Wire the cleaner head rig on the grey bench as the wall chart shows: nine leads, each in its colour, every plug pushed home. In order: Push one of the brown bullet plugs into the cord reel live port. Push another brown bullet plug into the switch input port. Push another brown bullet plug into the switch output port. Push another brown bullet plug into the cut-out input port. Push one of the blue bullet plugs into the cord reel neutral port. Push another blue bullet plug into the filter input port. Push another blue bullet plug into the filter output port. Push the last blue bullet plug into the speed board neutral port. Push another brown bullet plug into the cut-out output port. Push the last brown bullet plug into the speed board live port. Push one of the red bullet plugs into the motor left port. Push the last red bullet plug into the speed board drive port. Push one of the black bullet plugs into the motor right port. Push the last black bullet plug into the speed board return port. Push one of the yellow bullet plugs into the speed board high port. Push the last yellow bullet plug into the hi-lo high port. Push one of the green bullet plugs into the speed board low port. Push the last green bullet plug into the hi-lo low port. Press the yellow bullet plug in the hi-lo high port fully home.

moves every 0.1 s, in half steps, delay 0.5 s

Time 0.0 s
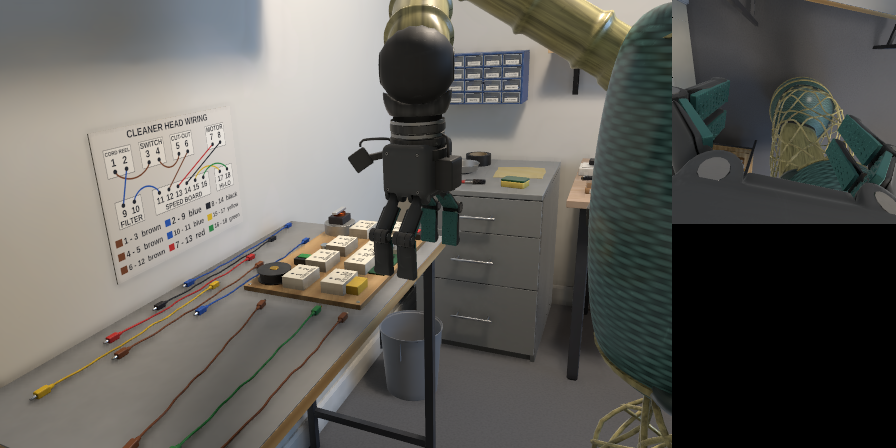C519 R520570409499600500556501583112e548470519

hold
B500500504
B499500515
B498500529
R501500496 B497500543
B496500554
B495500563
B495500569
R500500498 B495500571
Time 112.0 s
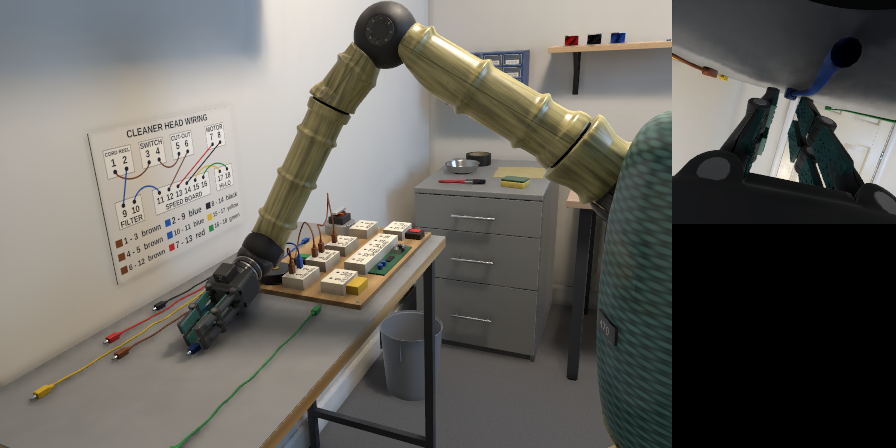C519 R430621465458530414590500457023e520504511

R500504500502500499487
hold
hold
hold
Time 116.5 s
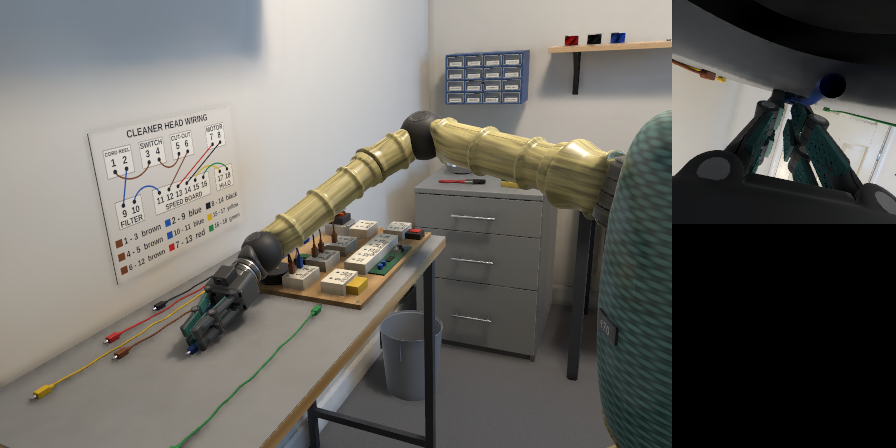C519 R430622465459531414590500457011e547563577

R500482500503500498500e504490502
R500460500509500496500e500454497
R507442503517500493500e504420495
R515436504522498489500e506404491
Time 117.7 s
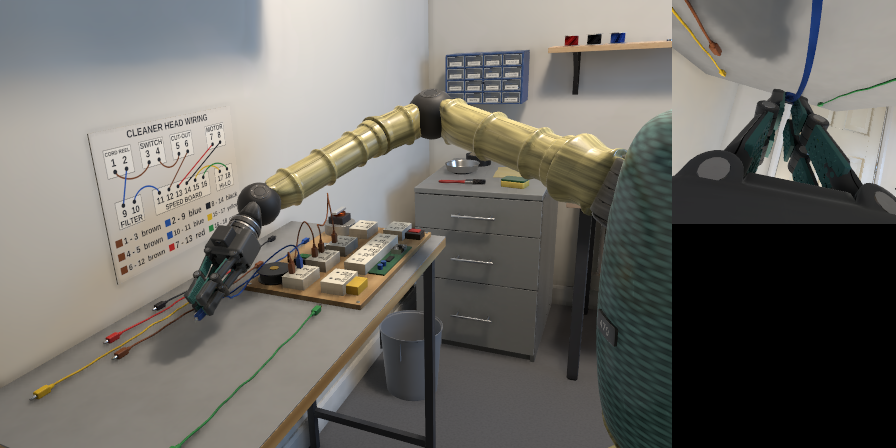C519 R436603468465555425591500458011e553540577

R548452527545464491500e500436466
R551452528544464493500
R552452529542464497500
R554452528543462502500
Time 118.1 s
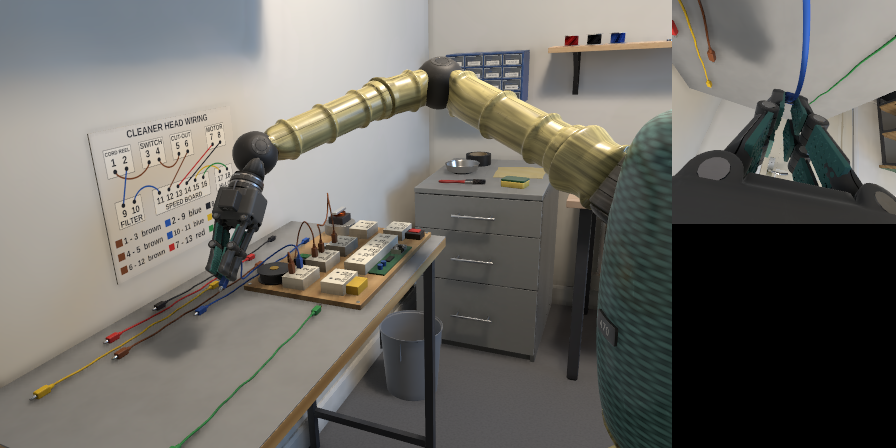C519 R445592475482579441596501472011e556524572

R555454530544462503500e523444477
R556456531542464504500e529450482
R557460533542466507500e539456490
R561468538541464510500e546476507
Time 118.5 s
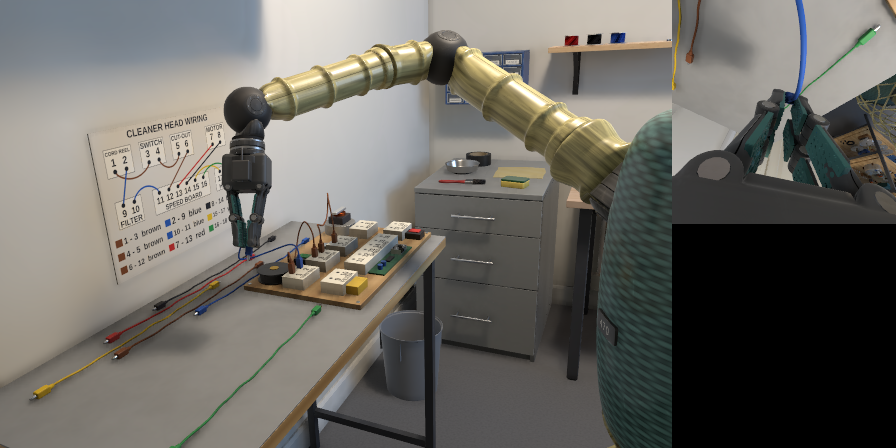C519 R456581482498594466600501499011e558511566

R568480545539462514500e554494525
R573498551535460515500e567510543
R577514558525456512500e578536562
R570540554515450507500
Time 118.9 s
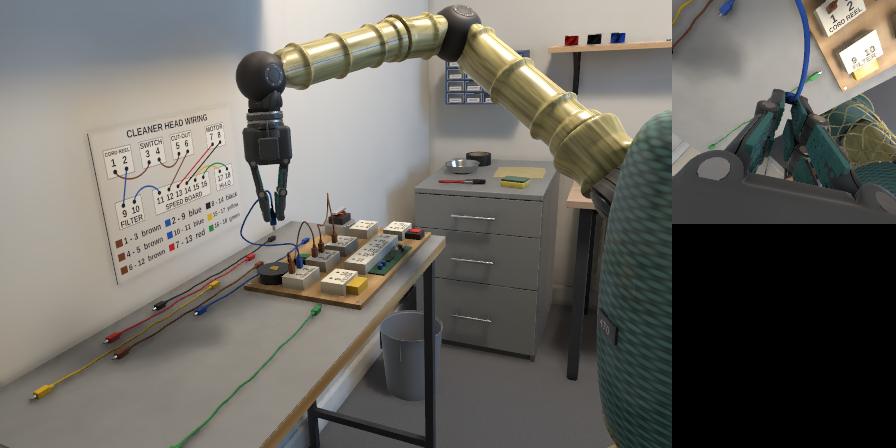C519 R468572489499600497597502526011e565500563

R549574539507448503500
R527600520502450499500e530584557
R512608511500454497500e515580546
R509600509500464500500e509566533
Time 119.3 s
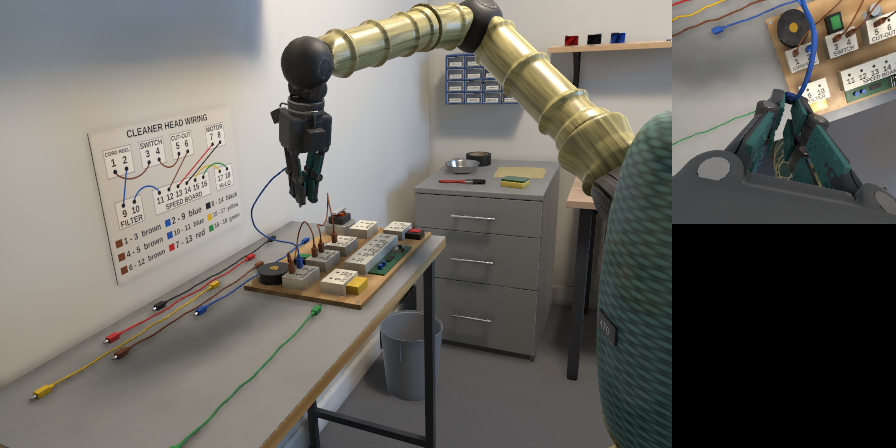C519 R483569500484596522585502553011e580504573

R505584504498478501500e503548522
R503568500500490500500e494532512
R502550499500496500500e495518506
R502532499e498510504
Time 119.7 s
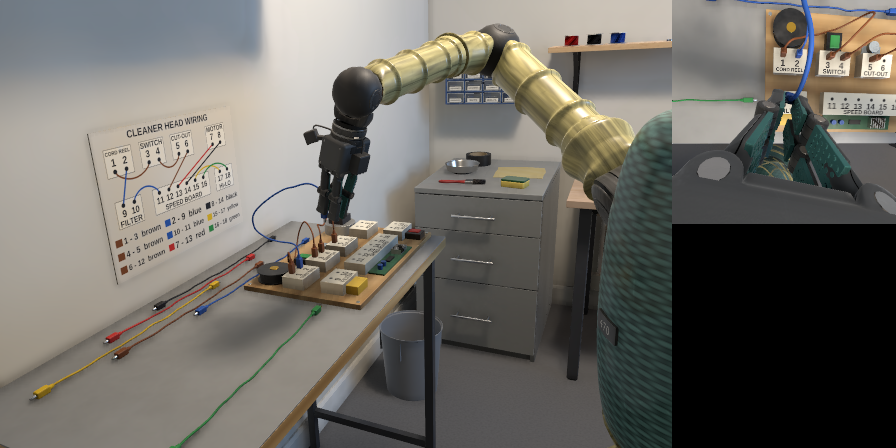C519 R492586507474595518559501581011e588521586

R500514497500498500500
hold
hold
hold
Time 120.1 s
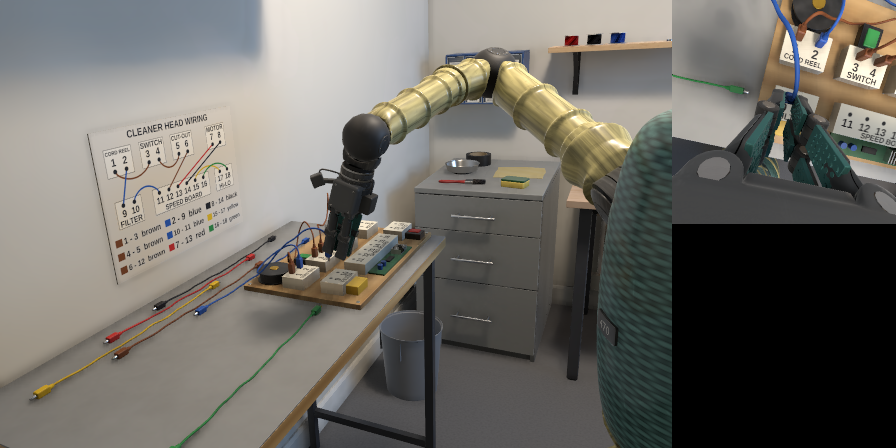C519 R493604509472595514546500589011e588528589

hold
R502510503503500500500
R502520506
R501520504503500500500
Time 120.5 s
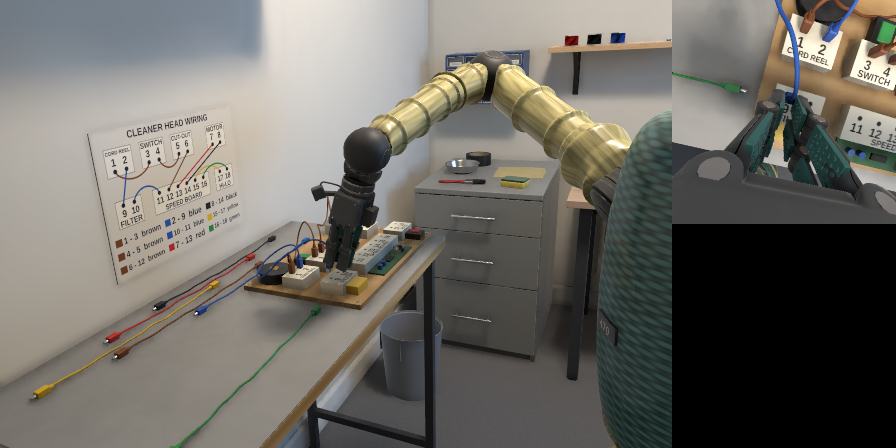C519 R493607508472595513545501589011e587529589

R500516500
R500516497
R500516500
R500520500
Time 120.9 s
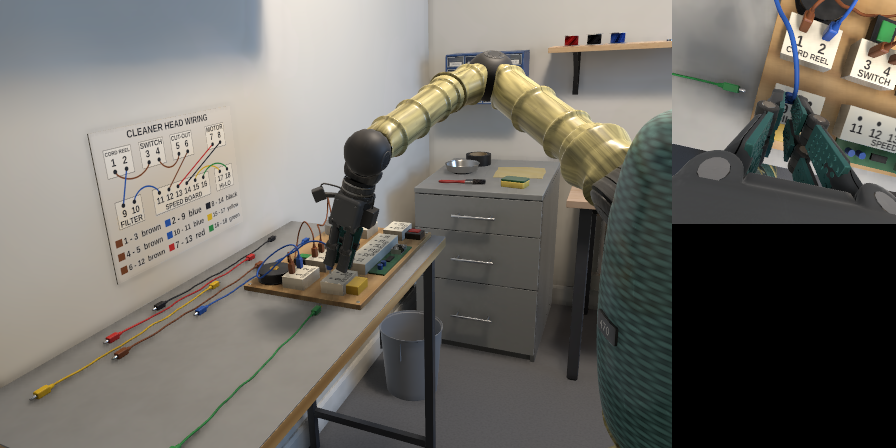C519 R493609509472595515545500589011e587529589

R500524500
R500520500
hold
hold
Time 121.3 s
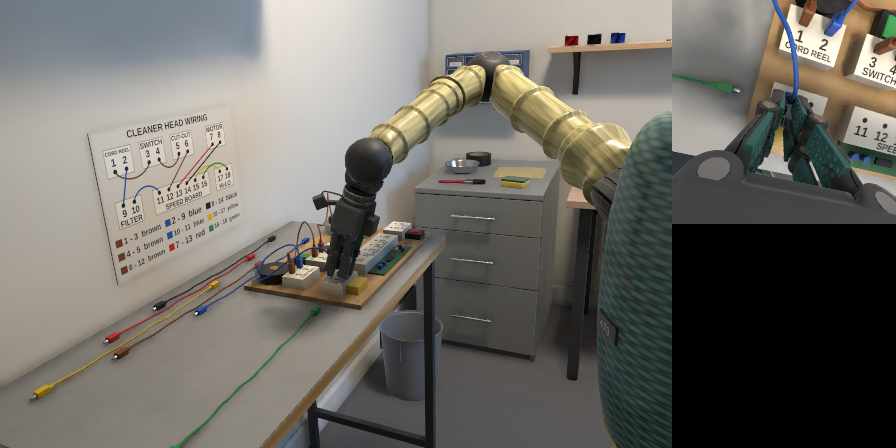C519 R493612509471594516545499589011e586529589

R500504500
R500496500
R500494500
hold
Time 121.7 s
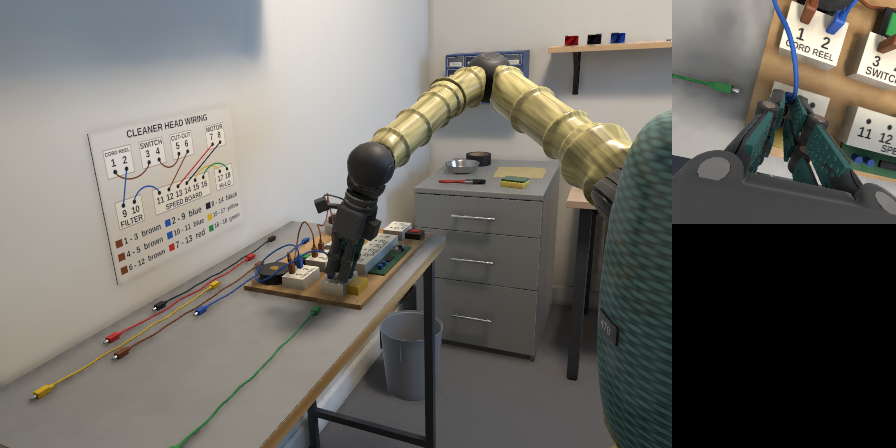C519 R493613509470594516545499589011e586530589

hold
R500496500500502500514
R500498500500502500510
R500498500501500502500
hold
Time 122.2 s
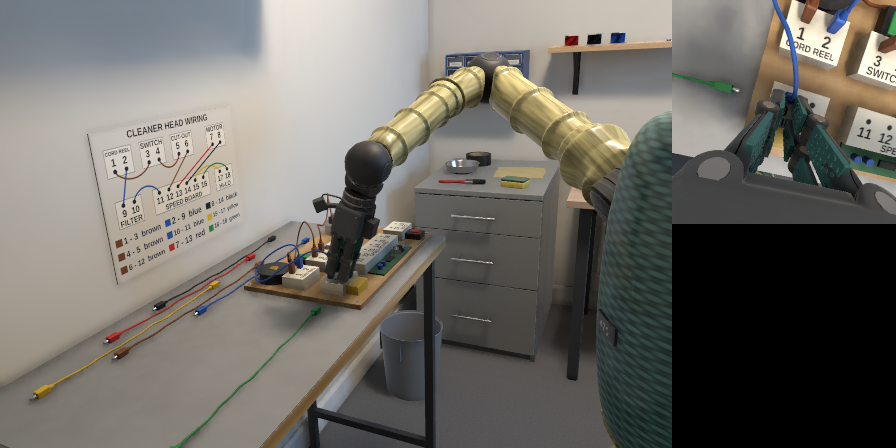C519 R493613509472595515545499589011e586530589

hold
R500500497
hold
hold
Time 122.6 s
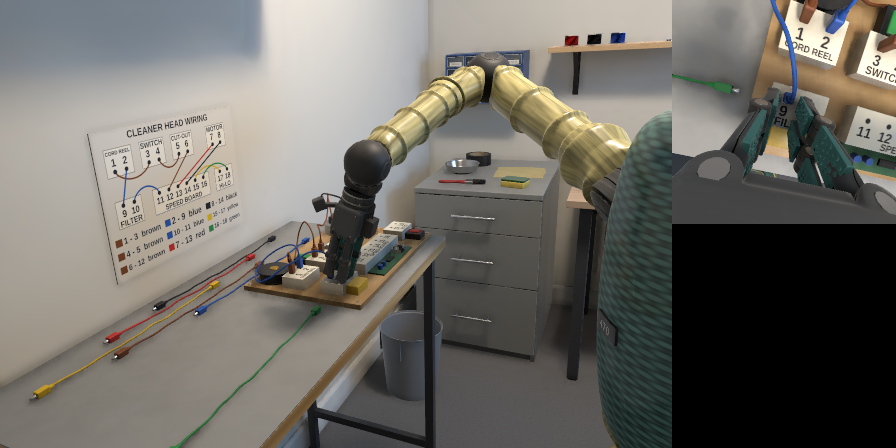C519 R493613510472595515545499589021e586530589

hold
hold
hold
R500500500
hold
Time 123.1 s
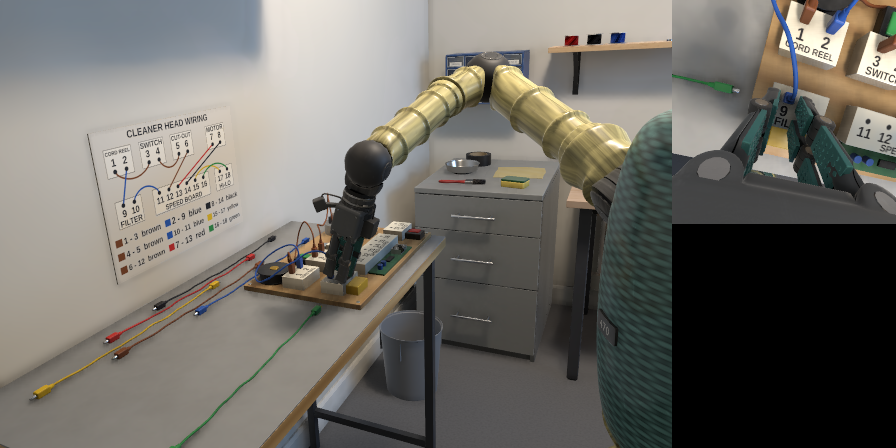C519 R493613510472595515545499589021e586529589

hold
R502500499
hold
R502496499
R507478495e507502503
R514456492500500500509e514496502
R519432492499498498500e523486501
R518414490498494494500e523482498
R512408496494482485500
R505412504492470474500
R501422509491466470500
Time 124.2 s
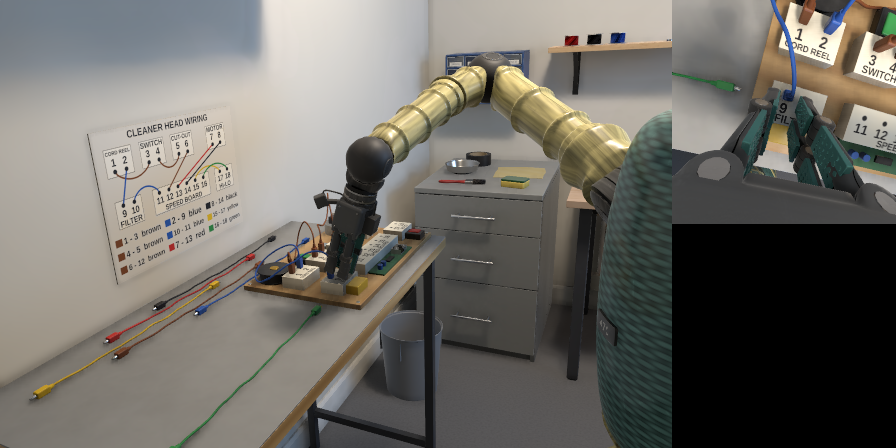C519 R495608509472595515545500589027e588529589

R497432507491464467500e485480489
R496436508492462464500
R494440509495462465500
R492446513499462464500
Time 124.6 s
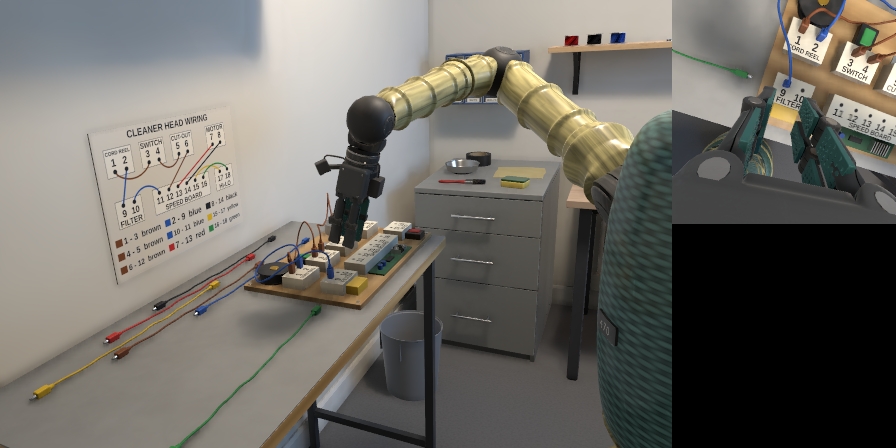C519 R498589509481598508533499594030e593526589

R487452516502460464500
R481468528505460465500
R477484543507462465500e448466461
R475492552510462466500e453450450
